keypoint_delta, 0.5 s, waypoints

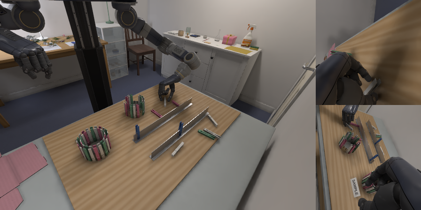R -368 223 423, 0 100 0, 100 0 7, 14, tips 15 26 124, 15 68 125, 7 44 74, -10 41 66, -21 39 59. L 58 449 632, -6 90 -44, 100 4 -4, 12, tips 14 -28 124, 15 -67 126, 7 -44 74, -10 -40 66, -22 -39 60. Base. Camera 473, 3 61 79, 100 -4 0

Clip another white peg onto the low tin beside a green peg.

R500500499496500501505500501t500501500i499500500m500500500r500500499l500500500 L500503498486499502511500501t501492500i501512500m500501499r500500500l500500500 B500500500
